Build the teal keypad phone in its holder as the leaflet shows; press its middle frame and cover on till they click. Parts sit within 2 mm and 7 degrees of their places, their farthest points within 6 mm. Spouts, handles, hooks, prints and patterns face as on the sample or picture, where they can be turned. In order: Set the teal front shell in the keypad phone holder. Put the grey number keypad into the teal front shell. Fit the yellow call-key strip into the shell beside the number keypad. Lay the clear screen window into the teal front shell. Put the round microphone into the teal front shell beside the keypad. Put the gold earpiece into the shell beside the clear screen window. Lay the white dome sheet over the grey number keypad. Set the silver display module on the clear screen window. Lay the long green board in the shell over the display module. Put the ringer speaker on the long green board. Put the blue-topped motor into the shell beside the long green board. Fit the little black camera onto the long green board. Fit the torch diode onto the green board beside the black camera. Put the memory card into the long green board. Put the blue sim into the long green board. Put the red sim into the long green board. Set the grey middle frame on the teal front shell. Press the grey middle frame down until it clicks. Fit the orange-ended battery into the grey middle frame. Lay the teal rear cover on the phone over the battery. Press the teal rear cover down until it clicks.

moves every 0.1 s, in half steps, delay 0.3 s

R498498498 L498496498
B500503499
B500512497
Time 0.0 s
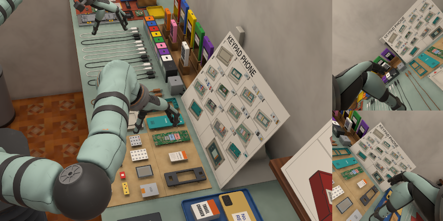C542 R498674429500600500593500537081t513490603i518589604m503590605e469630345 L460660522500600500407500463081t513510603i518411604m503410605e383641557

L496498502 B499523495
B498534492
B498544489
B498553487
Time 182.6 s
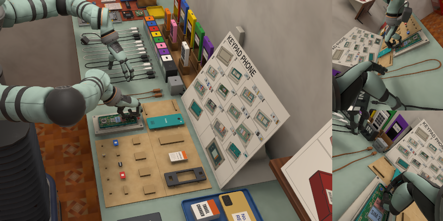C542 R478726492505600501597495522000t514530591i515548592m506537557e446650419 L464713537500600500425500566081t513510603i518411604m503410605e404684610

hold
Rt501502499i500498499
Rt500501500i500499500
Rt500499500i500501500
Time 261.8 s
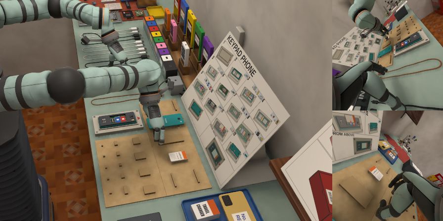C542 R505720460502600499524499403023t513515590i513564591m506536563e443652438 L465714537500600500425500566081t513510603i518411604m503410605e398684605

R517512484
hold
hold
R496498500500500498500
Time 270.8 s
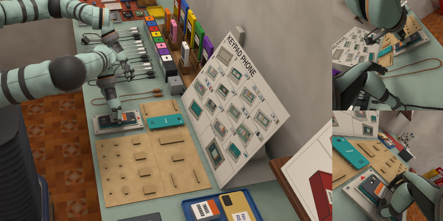C542 R467724489509600501525498403019t514517591i514560592m506538553e442648448 L465714538500600500425500566081t513510603i518411604m503410605e398684605

Rt500501500m500499506
Rt500501499m500499506
R498494498m500500505
R498490498
R498488498
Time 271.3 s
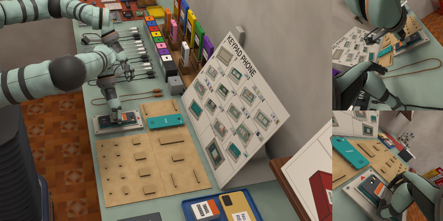C542 R467724489509600501525498403020t514516591i514562592m506536559e442648448 L465714538500600500425500566081t513510603i518411604m503410605e398684605

R498488500
R498492500m500500501
hold
hold
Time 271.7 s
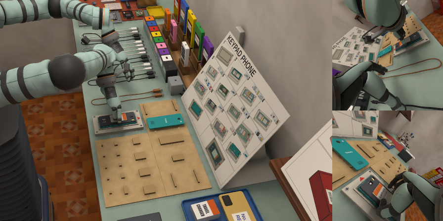C542 R467723489509600501525499403020t514517590i514562592m506537562e441647448 L465714538500600500425500566081t513510603i518411604m503410605e398684605

R498498498498500502500t500505500i500495500
R498500498499502506500
R498500500499502506500
R498500500497500506500
R498500500497500508500t500498500i500498499
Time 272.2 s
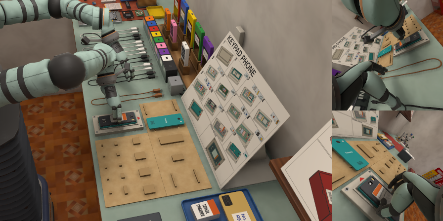C542 R467723489507600500524498403015t514520590i514558592m506536562e441647448 L465714538500600500425500566081t513510603i518411604m503410605e398684605

R498500500499500508500t500501499i501495498m500500499
R498502498t500501500i500499500m499500500
R498504498t501504499i501497499m500500499
R500506498t501501501i500502501m500500501
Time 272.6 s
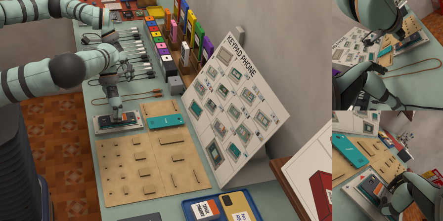C542 R467724489501600498524498403012t514521590i515555591m506536562e441647450 L465714538500600500425500566081t513510603i518411604m503410605e398684605

R500506498
R498506498t500499501i499503501
R498508498i499503501
Ri499503501
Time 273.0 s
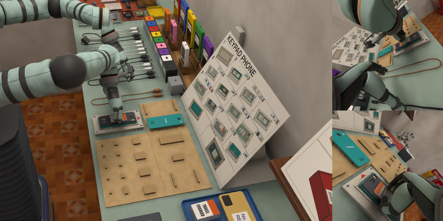C542 R467725489501600498524498403009t514524590i515554591m505536562e442648450 L465714538500600500425500566081t513510603i518411604m503410605e398684605

Rt500498501
Rt500497502i499503502
hold
Rt499494502i498507502
R498500498t499486502i498514502
R498496498t496479502i497522501
R500488498t498475504i498525504
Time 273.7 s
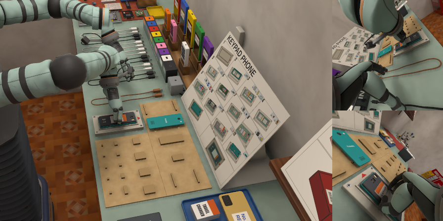C542 R467725489501600498524498403009t514524590i515555591m505536563e442649450 L465714538500600500425500566081t513510603i518411604m503410605e398684605

R502482498t499480503i499517503
R516474501t501494503i501501503
R536472501t502505501i501493501
R560482501t501507501i501492501
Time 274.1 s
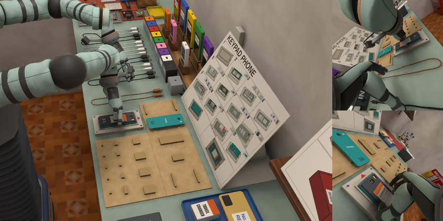C542 R467724489501600498524498403043t512502593i512579594m505536563e441647450 L465714538500600500425500566081t513510603i518411604m503410605e398684605

R580492501502500500500t500505500
R589496502i500498500
R590498500
R590500500t500501500
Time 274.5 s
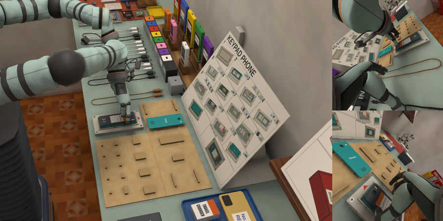C542 R478720489500600498524498403040t513503595i513575596m505536563e441647453 L465714538500600500425500566081t513510603i518411604m503410605e398684605

R587502502502500498500
R566510502
R544518500502498498500
R520514498
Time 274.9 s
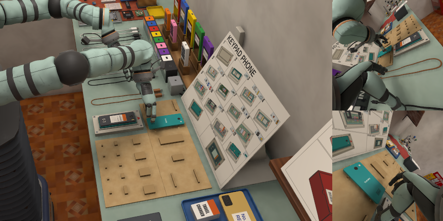C542 R498720490499600499524499403038t513505595i513574596m505536563e441657465 L465714538500600500425500566081t513510603i518411604m503410605e398684605

hold
hold
hold
hold
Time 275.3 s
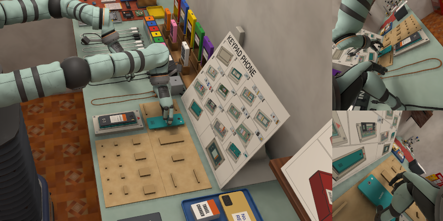C542 R507723491499600500524500403037t513505595i513574596m505536563e440665471 L465714538500600500425500566081t513510603i518411604m503410605e398684605

hold
R494498497
R492498495
R492496495
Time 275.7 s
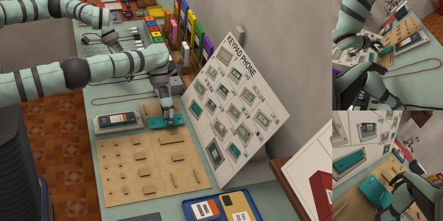C542 R507723491500600500524500403037t513505595i513574596m505536563e440665471 L465714538500600500425500566081t513510603i518411604m503410605e398684605

hold
hold
R493508495
R493518495
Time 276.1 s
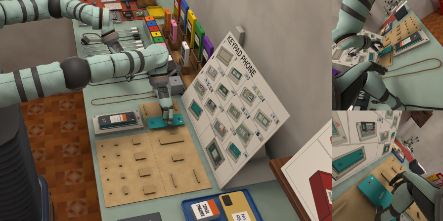C542 R507723490500600500524500403037t513505595i513574596m505536563e440664470 L465714538500600500425500566081t513510603i518411604m503410605e398684605

R495520494
R495516494
R494508497
R494502499
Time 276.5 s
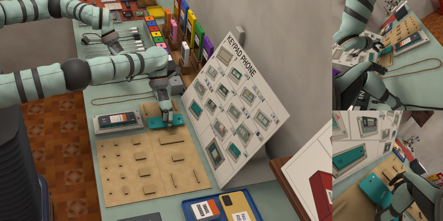C542 R507727490500600500524500403037t513505595i513574596m505536563e440667470 L465714538500600500425500566081t513510603i518411604m503410605e398684605

hold
R496498496
hold
hold
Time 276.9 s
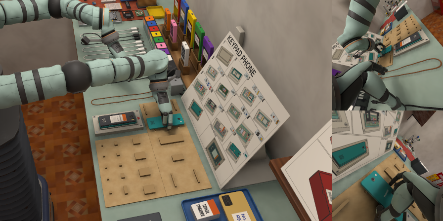C542 R507729490500600500524500403037t513505595i513574596m505536563e440668470 L465714538500600500425500566081t513510603i518411604m503410605e398684605

Rt500502498i500497497
Rt500505495i500495495
Rt500505496i500495496
Rt500505497i500496498
Rt500502500i500498501m500500499
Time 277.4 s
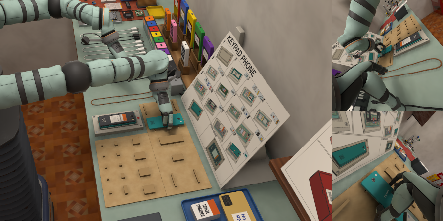C542 R507729490500600500524500403034t513507593i513571593m505536563e440668470 L465714538500600500425500566081t513510603i518411604m503410605e398684605

Rt500504500i501494500m500500497
Rt500506500i501491499
Rm500500497
Rt500507499m500500497
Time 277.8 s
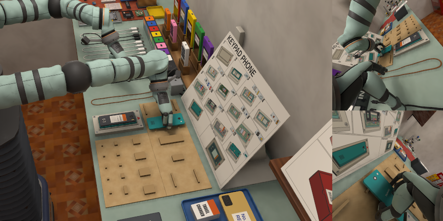C542 R507729490500600500524500403031t513509591i513570592m505537562e440668470 L465714538500600500425500566081t513510603i518411604m503410605e398684605

hold
Rm500500497
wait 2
R494496497m500500498
hold
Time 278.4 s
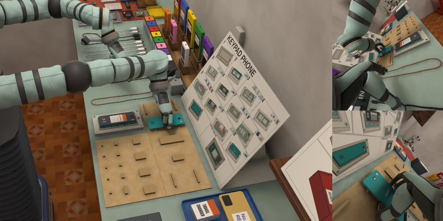C542 R507729490500600500524500403030t513510591i513569592m505537556e440668470 L465714538500600500425500566081t513510603i518411604m503410605e398684605

hold
R494492497m500501498
R494488497
R496482496
R492476497
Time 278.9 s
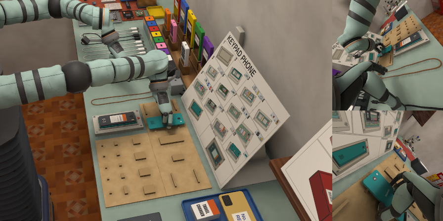C542 R507728490500600500524500403031t513510591i513569592m505537554e440667470 L465714538500600500425500566081t513510603i518411604m503410605e398684605

R476464496
R455458496
R431464496
R413476494e503452444
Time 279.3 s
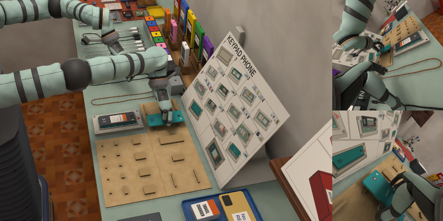C542 R505724490500600500524500403031t513510591i513569592m505538553e441662467 L465714538500600500425500566081t513510603i518411604m503410605e398684605

R405488494
R405496496
R405504496
R407512496
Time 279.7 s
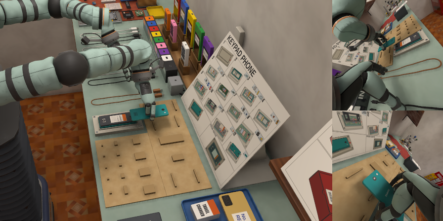C542 R488719489501600500525500403031t513510591i513569592m505538553e441649454 L465714538500600500425500566081t513510603i518411604m503410605e398684605

R427518496
R450520498
R474512498
R490504499
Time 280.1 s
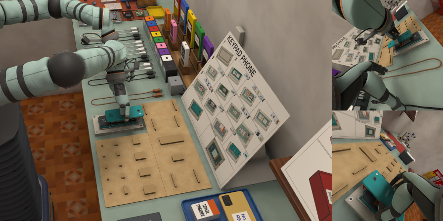C542 R469721489501600500525500403031t513510591i513569592m505538553e441646448 L465714538500600500425500566081t513510603i518411604m503410605e398684605

hold
hold
hold
hold
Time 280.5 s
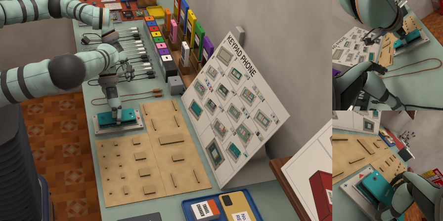C542 R466724489500600500524500403031t513510591i513569592m505538553e441647448 L465714538500600500425500566081t513510603i518411604m503410605e398684605

R500496500
R502498502
hold
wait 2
R498496498
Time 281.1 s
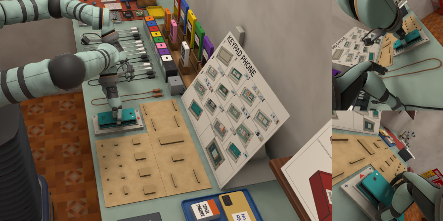C542 R467724489500600500524500403031t513510591i513569592m505538553e441647449 L465714538500600500425500566081t513510603i518411604m503410605e398684605

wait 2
R498500500498500502500
R498504502496500502500
R496506500
R498506498
R498504498
